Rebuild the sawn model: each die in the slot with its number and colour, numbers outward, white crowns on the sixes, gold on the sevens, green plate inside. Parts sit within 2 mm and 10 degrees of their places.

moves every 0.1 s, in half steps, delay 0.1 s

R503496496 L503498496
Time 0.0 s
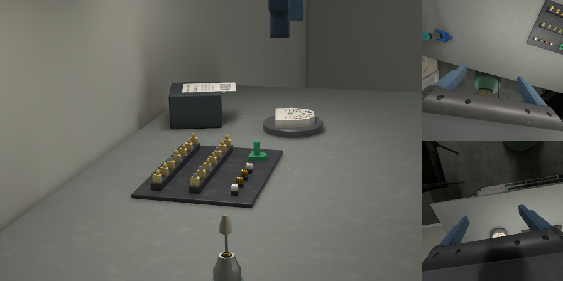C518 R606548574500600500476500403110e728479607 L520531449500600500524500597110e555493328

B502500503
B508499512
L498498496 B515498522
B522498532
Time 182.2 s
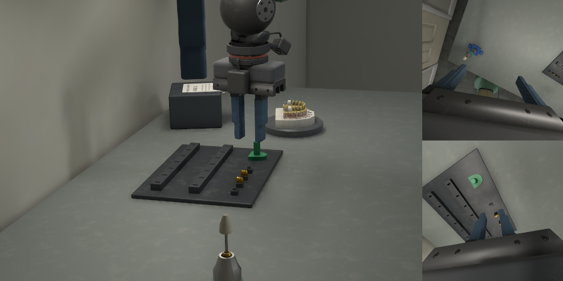C518 R511590528500600501587501451028e604469589 L494531405500600500499500600110e559492297

R481504441500470500500
R486508452500478500500
R489514459500486500500
R494516473500492500500
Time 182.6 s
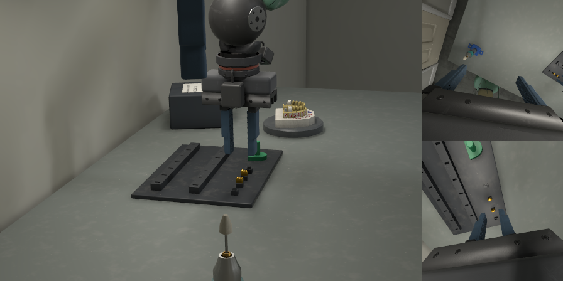C518 R507592516500600500595500469028e594469582 L494531405500600500499500600110e559492297

R500514488
R502508498
hold
hold
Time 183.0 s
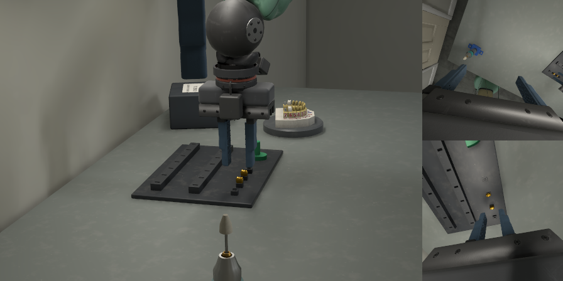C518 R506595513500600500596500472028e590470580 L494531405500600500499500600110e559492297

hold
R502508498500498502500
R502522498498498502492
R504528497
R502524500500500500500
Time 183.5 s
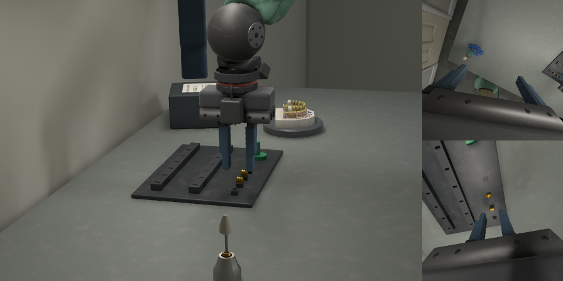C518 R506598513499600500596501473023e589471580 L494531405500600500499500600110e559492297

R502516500
R502510498
hold
hold
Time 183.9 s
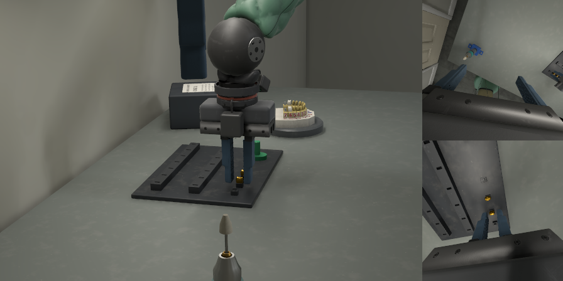C518 R506603513500600500596500472020e587473579 L494531405500600500499500600110e559492297

R502496500500500500480
hold
hold
hold
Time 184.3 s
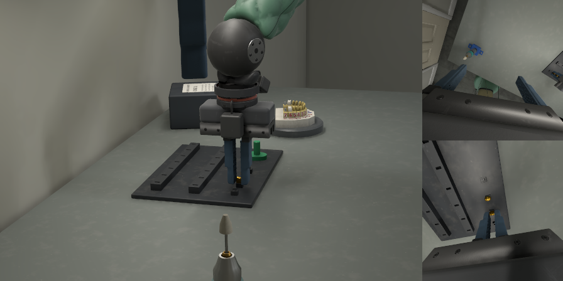C518 R506603513500600500596500472011e587473579 L494531405500600500499500600110e559492297

hold
R504496497
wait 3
R502492500
R502490500
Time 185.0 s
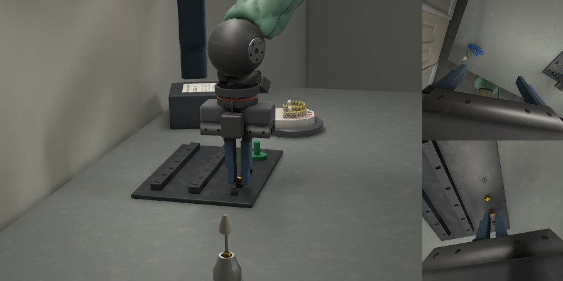C518 R506603513500600500596500473011e587473579 L494531405500600500499500600110e559492297

R502486498
R502482498
R502474500
R504464501500502500500
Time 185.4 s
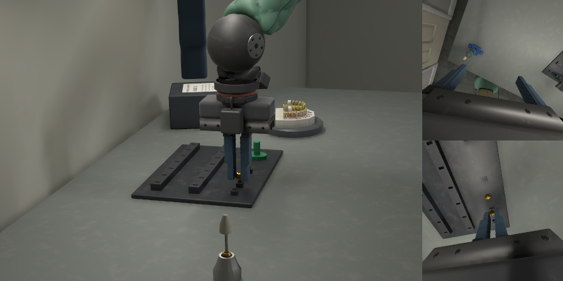C518 R506601513500600500596500473011e588472579 L494531405500600500499500600110e559492297

R506448511500510500500e512482500
R511438524500520500500
R517448543500528500500
R523466561500534500500
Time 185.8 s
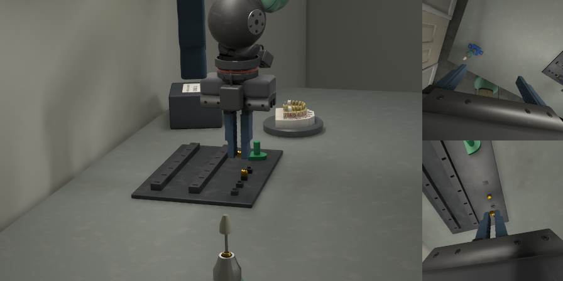C518 R507593515499600500595500468011e594468582 L494531405500600500499500600110e559492297

R525482572502536500500
R526492576502538498500
R526496574500538498500
R525496572500536500500
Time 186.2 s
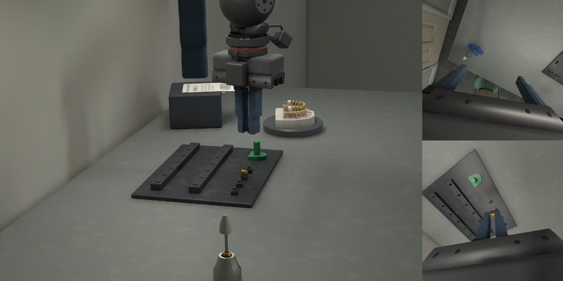C518 R512587531500600500581500442011e606468590 L494531405500600500499500600110e559492297

R528496574502536500500
R527496572502536500500
R528496574502538500500
R526496574502538500500
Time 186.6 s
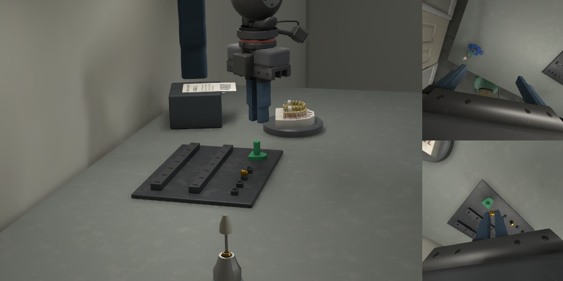C518 R517587547500600499562500422011e618471598 L494531405500600500499500600110e559492297

R526496574502536500500e530510518
R528496574500536500500e530510516
R528496574500538500500
R526496574502538500500
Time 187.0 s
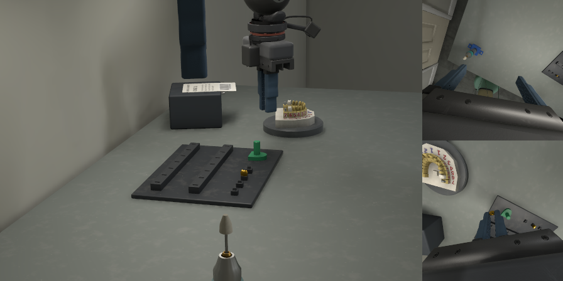C518 R522587564500600499538500407011e629473604 L494531405500600500499500600110e559492297

R526496574502536500500
R527498570502534500500
R524500565502532500500
R522504557500528500500e509508504
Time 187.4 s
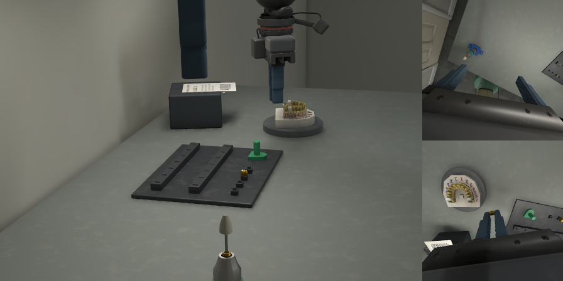C518 R528587580500600500512500401011e640477608 L494531405500600500499500600110e559492297

R518510545500520500500e498508502
R514514536502512500500e493514504
R510514518502506500500e486514503
R507512505
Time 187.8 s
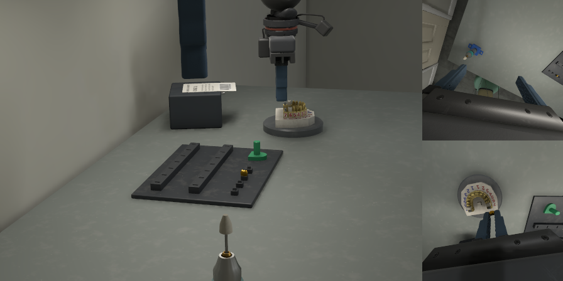C518 R531590591500600500496500400011e644478610 L494531405500600500499500600110e559493297

R504504499
hold
hold
hold
hold
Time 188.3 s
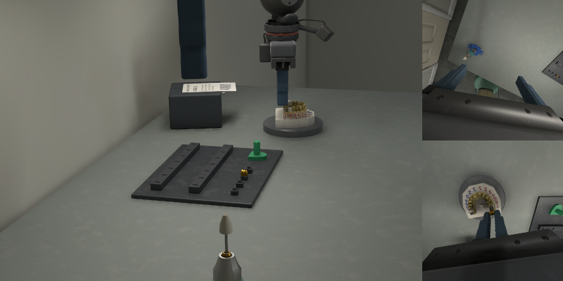C518 R531592592500600500494500400011e644479610 L494531405500600500499500600110e559493297

R504498497
R504502497
R504506497
R502508498
R502508500
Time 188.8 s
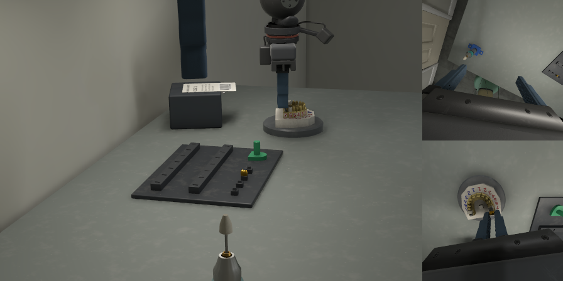C518 R531593591500600500495500400011e644480610 L494531405500600500499500600110e559493297

R504506499
R504502497
R504500497
hold
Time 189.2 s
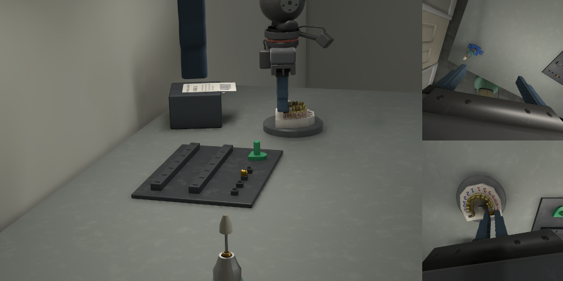C518 R531595592500600500495500400011e643481610 L494531405500600500499500600110e559493297

hold
hold
R502496500
hold
hold
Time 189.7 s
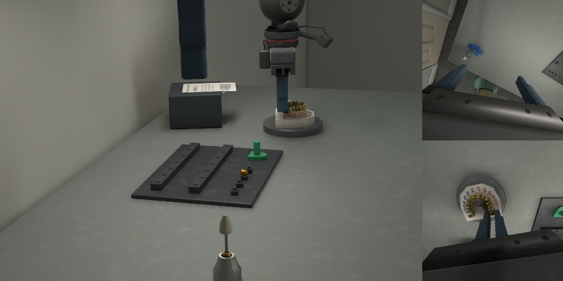C518 R531595592500600500495500400011e643481610 L494531405500600500499500600110e559493297

hold
hold
hold
hold
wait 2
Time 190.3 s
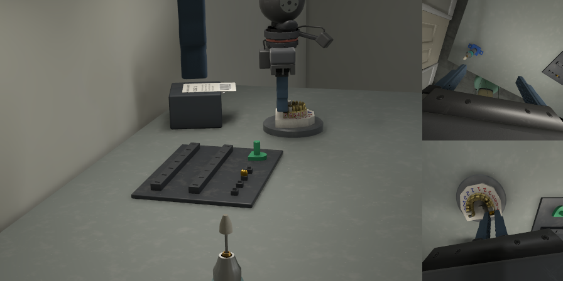C518 R531595592500600500495500400011e643481610 L494531405500600500499500600110e559493297

R504496497500500500510
R504496497500500500505
hold
hold
